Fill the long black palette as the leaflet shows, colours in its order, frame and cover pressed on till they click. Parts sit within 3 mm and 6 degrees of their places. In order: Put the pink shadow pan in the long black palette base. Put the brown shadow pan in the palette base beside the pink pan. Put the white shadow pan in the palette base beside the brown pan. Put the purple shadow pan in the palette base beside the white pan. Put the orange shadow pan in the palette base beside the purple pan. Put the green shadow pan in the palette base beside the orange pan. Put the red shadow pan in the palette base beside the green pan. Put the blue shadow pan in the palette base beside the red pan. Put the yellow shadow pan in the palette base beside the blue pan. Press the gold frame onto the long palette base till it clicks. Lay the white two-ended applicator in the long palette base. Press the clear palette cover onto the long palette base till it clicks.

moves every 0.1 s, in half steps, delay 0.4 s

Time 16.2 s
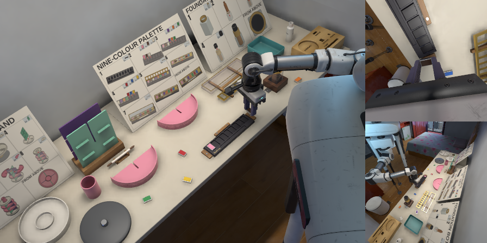C549 R531771486500600500446500584029e621717484

R420510434500486500500
R422514437500488500500
R435518447500490500500
R456522463
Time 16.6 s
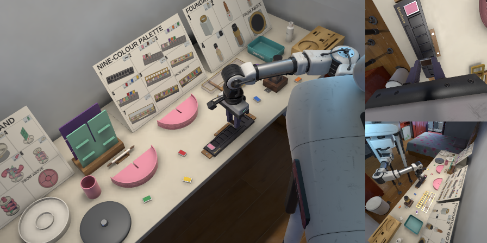C549 R516771474500600499438500578029e608716487

R478522482
R492516493500498503500
R499508498
hold
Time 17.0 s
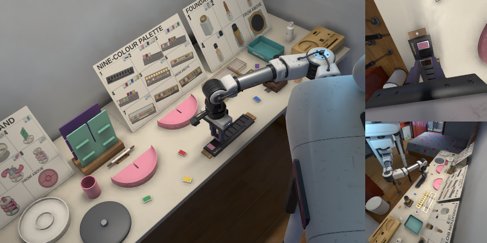C549 R501775462501600499432501573029e587717488

hold
hold
R500504500
R500508500
